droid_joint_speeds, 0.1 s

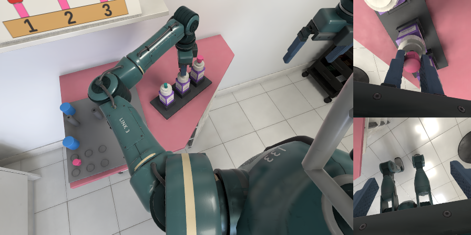R joints 128 38 -100 104 -57 97 -115, 391 -140 357, 0 0 -100, 0 -100 0, 110. L joints 81 35 -74 84 81 -99 140, 527 186 164, 0 0 -100, 100 4 0, 23. Torso joints 367. Base. Camera 54 235 705, 44 -2 -90, -4 -100 1

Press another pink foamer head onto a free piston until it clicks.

[0.00, 0.00, 0.00, -0.01, 0.00, 0.00, 0.00, 0.00, -0.02, -0.01, -0.01, -0.02, -0.02, 0.02, 0.00, 0.87, 0.000, 0.000, 0.000, 0.00]
